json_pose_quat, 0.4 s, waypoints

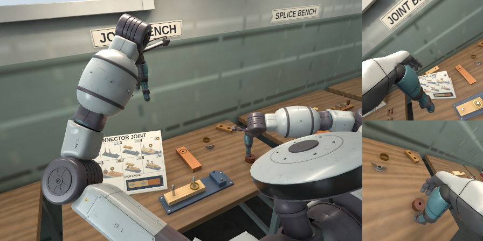R 676 -354 958, -1 2 -100, 73 -68 -2, 76, tips 21 10 153, 34 106 155, 9 106 154. L 719 182 1407, 0 0 -100, -100 0 0, 119, tips 21 14 152, 30 -130 154, 6 -130 154. Base. Camera -76 387 1702, 80 -37 -48, -45 -89 -7
{"right": {"position": [0.676, -0.354, 0.958], "rotation": [0.010, -0.918, -0.397, 0.003], "gripper": 0.076, "thumb": [0.021, 0.010, 0.153], "index": [0.034, 0.106, 0.155], "middle": [0.009, 0.106, 0.154]}, "left": {"position": [0.719, 0.182, 1.407], "rotation": [0.002, 0.707, -0.707, 0.000], "gripper": 0.119, "thumb": [0.021, 0.014, 0.152], "index": [0.030, -0.130, 0.154], "middle": [0.006, -0.130, 0.154]}, "base": [0.000, 0.000, 0.000]}

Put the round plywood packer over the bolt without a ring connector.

{"right": {"position": [0.681, -0.382, 0.928], "rotation": [0.008, -0.942, -0.337, 0.004], "thumb": [0.021, 0.011, 0.153]}, "left": {"position": [0.720, 0.182, 1.407]}}
